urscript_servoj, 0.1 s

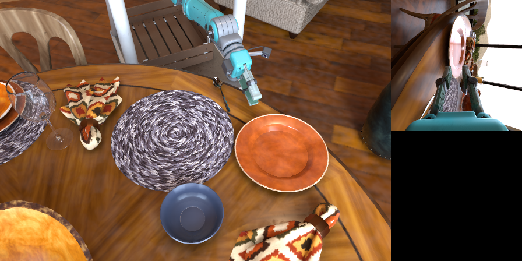R joints 1 -4 112 0 -35 -90, 919 -13 56, 95 -2 -31, 31 0 95, 24. Camera 1417 -358 710, -56 19 -81, 36 93 -3
servoj([0.0194, -0.0764, 1.9466, -0.0056, -0.6164, -1.5759])
rq_move(191)

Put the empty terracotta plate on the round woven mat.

servoj([0.0219, -0.0843, 1.9304, 0.0054, -0.5687, -1.5736])
